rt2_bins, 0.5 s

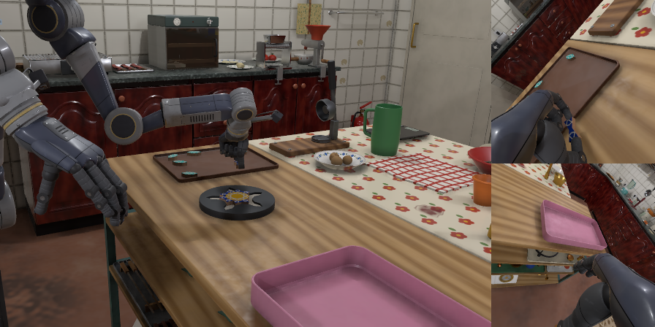R 352 -345 211, 0 0 -100, 100 0 0, 96, tips 15 -12 123, 21 106 124, 4 106 125, -13 107 122, -28 104 102. L 512 381 43, 0 0 -100, 28 -96 0, 19, tips 17 -23 107, 17 -69 108, 6 -45 64, -10 -42 58, -22 -41 52. Base. Camera 635 -970 497, -7 95 -31, 100 8 2

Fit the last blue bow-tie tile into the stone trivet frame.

0 128 128 128 128 128 128 0 128 128 128 128 128 128 128 128 128 128 128 128 128 128 128 156 38 127 129 129 104 245 128 128 128 128 128 128 128 128 128 128 128 128 128 128 128 128 128 128
